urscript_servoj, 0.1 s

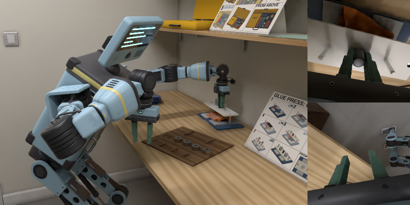R joints 131 74 -68 129 -69 111 -25, 362 -334 201, -1 -1 -100, -100 8 1, 40. L joints 127 45 -87 48 -92 96 -149, 646 475 105, 1 0 -100, 46 -89 1, 21. Torso joints 310. Base. Camera 591 -1255 613, -19 94 -28, 98 20 0
servoj([2.2908, 1.2885, -1.1932, 2.2570, -1.1969, 1.9399, -0.4445]) # right
rq_move(162) # right
servoj([2.2190, 0.7793, -1.5151, 0.8409, -1.6007, 1.6676, -2.6042]) # left
rq_move(206) # left
set_torso([0.310])
set_base([0.000, 0.000, 0.0000])

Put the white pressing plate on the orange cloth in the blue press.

servoj([2.1940, 0.7829, -1.5146, 0.8439, -1.5992, 1.6475, -2.6036]) # left
rq_move(254) # left
set_base([0.000, 0.000, 0.0002])
